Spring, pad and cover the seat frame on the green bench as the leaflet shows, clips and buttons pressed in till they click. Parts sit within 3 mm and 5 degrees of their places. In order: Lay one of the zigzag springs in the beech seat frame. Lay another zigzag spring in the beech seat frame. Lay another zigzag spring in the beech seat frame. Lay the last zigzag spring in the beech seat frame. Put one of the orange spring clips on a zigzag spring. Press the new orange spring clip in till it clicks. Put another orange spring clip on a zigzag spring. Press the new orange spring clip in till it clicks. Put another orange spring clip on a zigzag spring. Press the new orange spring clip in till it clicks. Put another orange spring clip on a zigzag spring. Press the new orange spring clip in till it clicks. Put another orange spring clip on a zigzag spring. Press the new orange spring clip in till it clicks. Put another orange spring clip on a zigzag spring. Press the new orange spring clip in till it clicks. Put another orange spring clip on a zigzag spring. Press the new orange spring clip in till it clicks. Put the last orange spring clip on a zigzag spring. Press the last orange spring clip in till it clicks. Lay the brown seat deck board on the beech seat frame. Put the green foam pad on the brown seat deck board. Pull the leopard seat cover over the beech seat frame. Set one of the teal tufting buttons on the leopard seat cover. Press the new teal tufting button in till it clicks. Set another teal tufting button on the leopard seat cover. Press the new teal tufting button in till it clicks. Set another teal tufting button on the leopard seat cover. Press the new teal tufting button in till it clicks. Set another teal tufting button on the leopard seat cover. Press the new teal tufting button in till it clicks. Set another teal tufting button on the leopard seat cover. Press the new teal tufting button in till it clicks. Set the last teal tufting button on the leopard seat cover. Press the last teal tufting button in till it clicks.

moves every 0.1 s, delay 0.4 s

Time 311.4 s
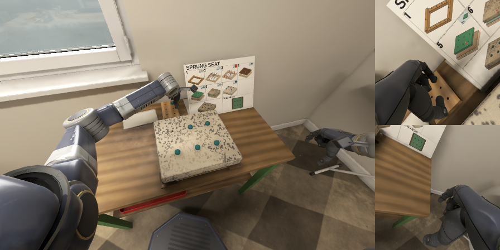C549 R619610313499600500515500599054t515500624i515594625m506544575r490541566l479539559e623581212 L489624398500600505494505400018t517476606i517430607m507457574r490459565l479460559e424582320 E511550

L490514521
L489513521500499500500
L490512519
L492509515501499500500
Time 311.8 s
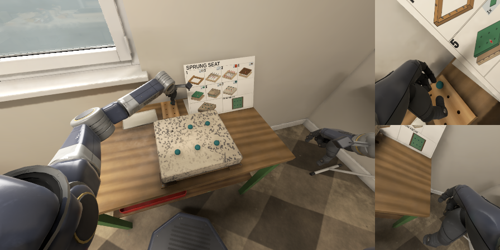C549 R619610313499600500515500599054t515500624i515594625m506544575r490541566l479539559e623581212 L484630410500600505497505400018t517476606i517430607m507457574r490459566l479461559e429582322 E511550

L494505510
hold
hold
hold
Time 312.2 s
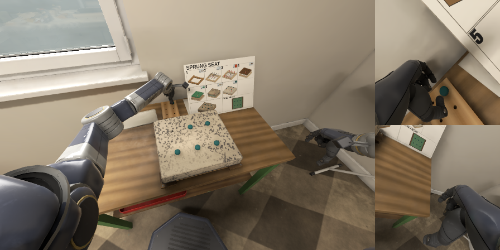C549 R619610313499600500515500599054t515500624i515594625m506544575r490541566l479539559e623581212 L481636418500600504498504400018t517476606i517430607m507457574r490459566l479461559e435582324 E511550

hold
L499508499
L499515499
L499516499
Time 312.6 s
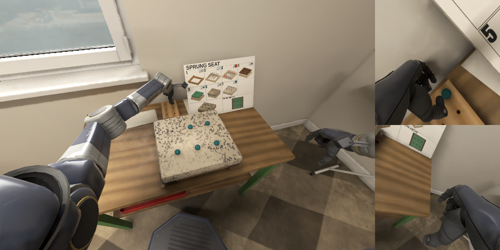C549 R619610313499600500515500599054t515500624i515594625m506544575r490541566l479539559e623581212 L479637421500600505499505400018t517476606i517430607m507457574r490459566l479461559e437582324 E511550

L499513499e505502501
L499511498
L500507499
L499504499
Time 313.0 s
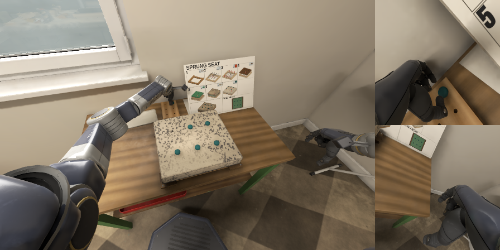C549 R619610313499600500515500599054t515500624i515594625m506544575r490541566l479539559e623581212 L479641421500600505498505400018t517476606i517430607m507457574r490459566l479461559e438584324 E511550

hold
hold
hold
L500499499t501495500i501505500
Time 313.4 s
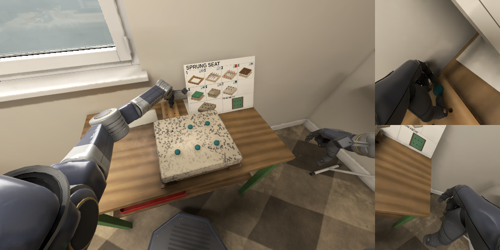C549 R619610313499600500515500599054t515500624i515594625m506544575r490541566l479539559e623581212 L479646421500600505499505400018t517476606i517430607m507457574r490459566l479461559e440585324 E511550

L500500499
Lt500496500i500505500
Li500505500
Lt500501500i500500501
Li500501499
Lt500498499i500503498m500500497r500500498l500499498
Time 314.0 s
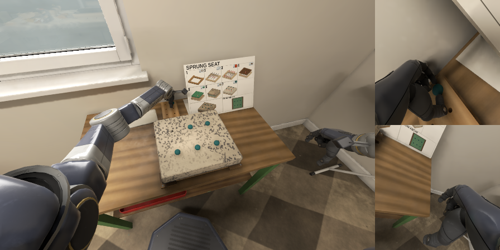C549 R619610313499600500515500599054t515500624i515594625m506544575r490541566l479539559e623581212 L479646421500600505499505400013t518473606i518434607m507457574r490459566l479461559e440585324 E511550

Lt500496498i501505497r500500497l501500497
L499496499m500500497l501499497
L499493499t500495498i501507498m500500497r500500497l501499497
L499491499m500500497r500500497
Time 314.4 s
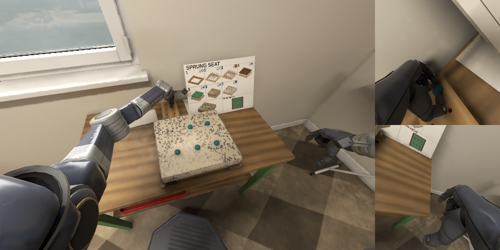C549 R619610313499600500515500599054t515500624i515594625m506544575r490541566l479539559e623581212 L479646421500600505499505400012t517473606i518435608m507457574r490459566l479461559e440585324 E511550

L499491499m500500497l500500498
L499490499m500500497r500500497l500500498
L500490498
L499489499m500500497r500499497l500499498
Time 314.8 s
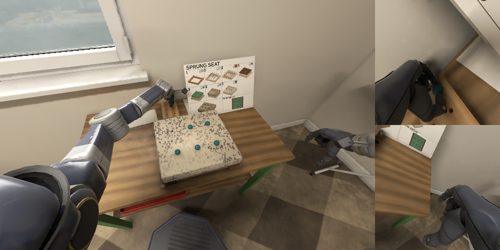C549 R619610313499600500515500599054t515500624i515594625m506544575r490541566l479539559e623581212 L479645421500600505499505400010t518471606i518436607m507457570r490459562l479460556e439585324 E511550

L499487499
L500484496
L500483491t500494498i501508497m500499499r499499499l500499499
L501481479t500495498i501507497m500499499e480496496
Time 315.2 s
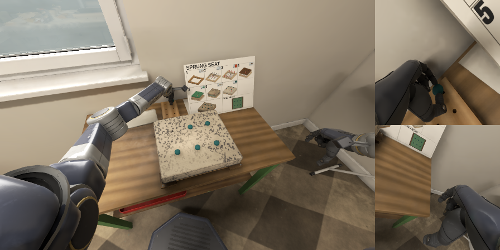C549 R619610313499600500515500599054t515500624i515594625m506544575r490541566l479539559e623581212 L480641421500600505499505400010t518471606i518436608m507457566r491459559l479460553e438583324 E511550

L502481467499501500500t500497498i501505498m500499499r499499499
L503481458499502500500i501504498m500500501r500499501l500500501
L503482453500502500500t500497498i501505498r500500501
L504485450500503500500t500496498i501506498m500500501e473504485
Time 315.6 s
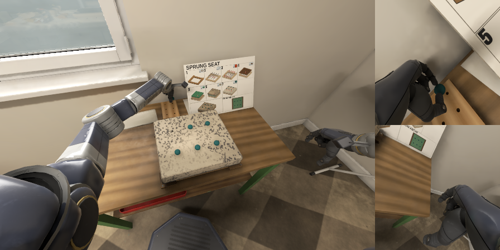C549 R619610313499600500515500599054t515500624i515594625m506544575r490541566l479539559e623581212 L480636420500600505499505400009t518471606i518437608m507457564r491459557l479459552e435582324 E511550

L504490449499503500500i501507497m500499500r500500499e477503486
L504495449499502500500t500495498m500499499r500499499l500500499e480506485
L505498448499502500500t500494497i501508496e484509485
L505499447499502500500m500500499e486510485
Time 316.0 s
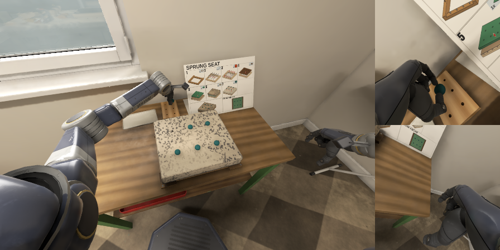C549 R619610313499600500515500599054t515500624i515594625m506544575r490541566l479539559e623581212 L481626402500600506496506400010t518471607i518437608m507456564r490458557l478458552e422583319 E511550

L504500448499503500500r500500499e488509486
L504501451e490509487
L504502456499502500500e494508489
L503504468e496507492
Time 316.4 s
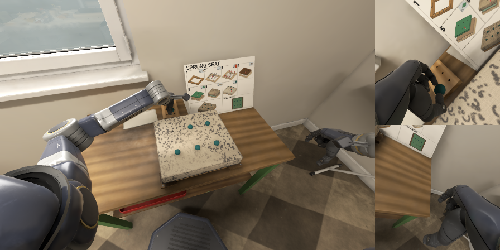C549 R619610313499600500515500599054t515500624i515594625m506544575r490541566l479539559e623581212 L483623380500600506493506400010t518471607i518437608m507455564r490457557l478458551e412586312 E511550

L501505481e499505496
L500504491t500495498i501507497
Lt500497498i501505497
Lt500498499i501504498m500500502r500500501l501501501
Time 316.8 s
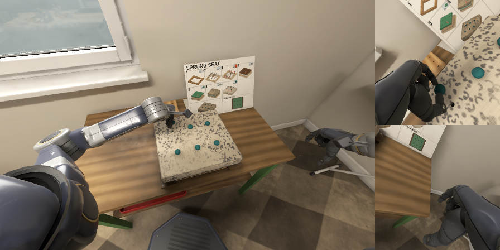C549 R619610313499600500515500599054t515500624i515594625m506544575r490541566l479539559e623581212 L484623359501600506489506401010t518471607i518437608m507455563r490457556l478458551e407590306 E511550

Lm500501502r500501502l501501502
Lm500501503r500501503
L499499499t500498498
L497499499
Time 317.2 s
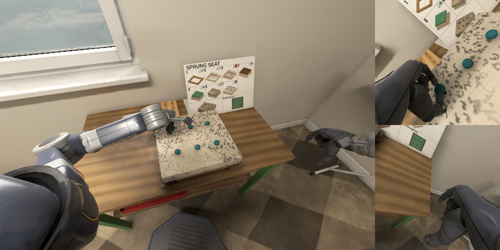C549 R619610313499600500515500599054t515500624i515594625m506544575r490541566l479539559e623581212 L485625353500600505489505401010t518471607i518437608m507455563r490457556l478458551e406591304 E511550

L497502500
L499505499
L499507499
L499507500
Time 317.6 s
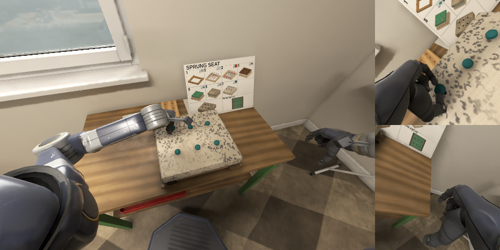C549 R619610313499600500515500599054t515500624i515594625m506544575r490541566l479539559e623581212 L485625353500600505489505401010t518471607i518437608m507456566r490458558l478459553e406591304 E511550

L500507499
L499506499
L499504499
L499503499
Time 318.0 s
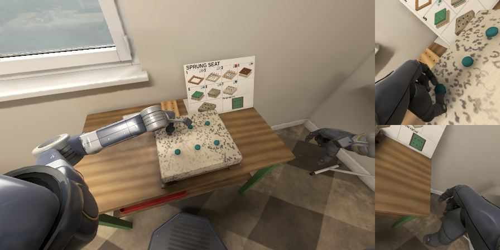C549 R619610313499600500515500599054t515500624i515594625m506544575r490541566l479539559e623581212 L484627354500600505489505401009t518471607i518437608m507456566r490458559l478459553e406592303 E511550

hold
hold
hold
hold
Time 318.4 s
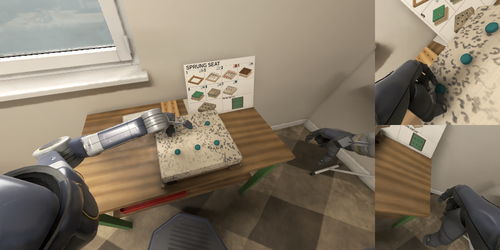C549 R619610313499600500515500599054t515500624i515594625m506544575r490541566l479539559e623581212 L484630354500600505489505401010t518471607i518437608m507456566r490458559l478459553e406594302 E511550

L500501499t499499499i500502499
Lt500501500i500501500
Lt500502500i500499500
Lt500503500i500497500
L500499499t500504500i500495500
L500497499t499504500i499494500m500500502r500500502l500500502
L501495499m500500505r500500503l500501504
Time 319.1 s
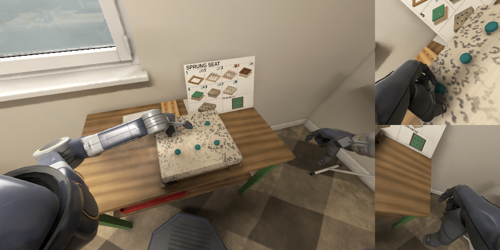C549 R619610313499600500515500599054t515500624i515594625m506544575r490541566l479539559e624581212 L484630354500600505489505401010t518471606i518436608m507456566r490458559l478459553e406594302 E511550

L501494499m500500506r500499503
L501493502i500500499m500500505r500500502l501501503
L500492506r500500502l501501503
L500493510l500500502e502492507
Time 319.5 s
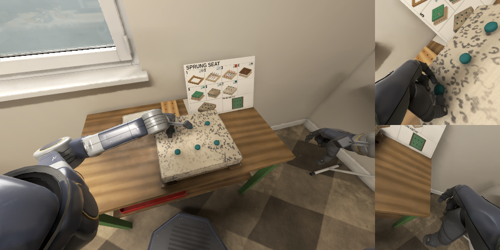C549 R619610313499600500515500599054t515500624i515594625m506544575r490541566l479539559e623581212 L484630353500600505489505401016t517475606i517431608m507456567r490458559l478459554e406594302 E511550

L501496512m500500501r500500502
L500500509r500501501l500500501
L499503504r500501501
L500506501r500501501
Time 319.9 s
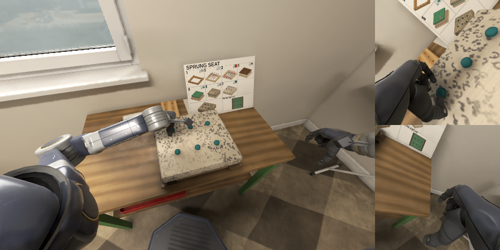C549 R619610313499600500515500599054t515500624i515594625m506544575r490541566l479539559e623581212 L485628354500600505489505401018t517476606i517430608m507456573r490458563l479461558e407593304 E511550

L500509500
L499511499r500501501
L499513499
L499515500
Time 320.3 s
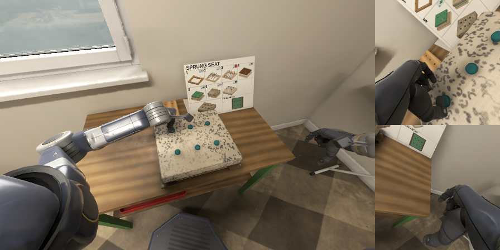C549 R619610313499600500515500599054t515500624i515594625m506544575r490541566l479539559e623581212 L485627359500600505489505401018t517476606i517430607m507456574r490459565l478461560e408591306 E511550

L498516501t502502504
L498516502
Lt503504506
L498508503t503505507
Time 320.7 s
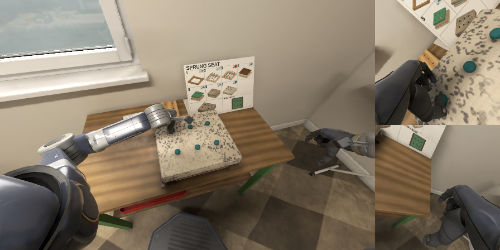C549 R619610313499600500515500599054t515500624i515594625m506544575r490541566l479539559e623581213 L486630359501600505489505401017t516475603i517430607m507456574r490460566l478461560e408593306 E511550

L498500502e498496502
L498495500t503506506
L499491496t503505504
L498492490
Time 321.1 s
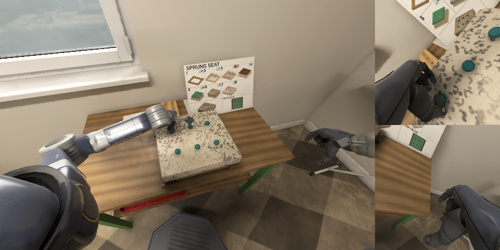C549 R619610314499600500515500599054t515500624i515594625m506544575r490541566l479539559e623581214 L486630360501600505489505401015t515473602i517430607m507456574r490460566l478461560e408594306 E511550

L498496485t499499499
L498501487t498497497
L498506491
L499511495t499498498
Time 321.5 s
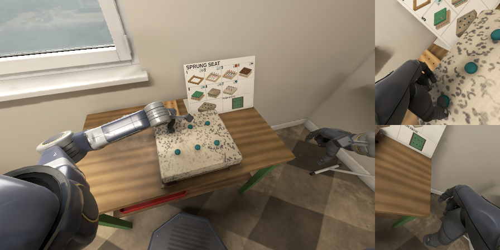C549 R619610313499600500515500599054t515500624i515594625m506544575r490541566l479539559e624581212 L485627358500600504489504401021t519479609i517430607m507456574r490460566l478461560e408591305 E511550

L500513498
L499508500
hold
hold
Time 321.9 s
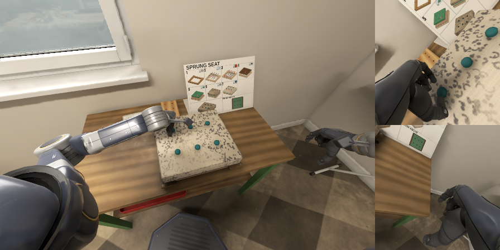C549 R619610313499600500515500599054t515500624i515594625m506544575r490541566l479539559e623581212 L485628354500600505489505401019t517477607i517430607m507456574r490460566l478461560e406593304 E511550

hold
Lt500496500i500505500
hold
Lt500496500
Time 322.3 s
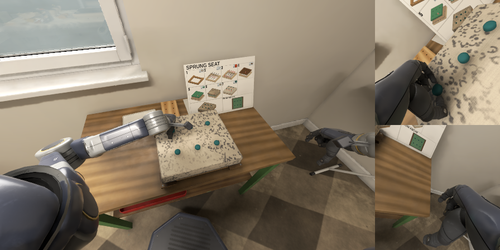C549 R619610313499600500515500599054t515500624i515594625m506544575r490541566l479539559e623581212 L485631353500600505489505401018t517476606i517430607m507456574r490460566l478461560e406595302 E511550

Li500505500
Lt500498500
Lt500499500i500499500
Lt500500499i500502499l500500499
Lt501498499i501504498m500500497r500500498l501500498
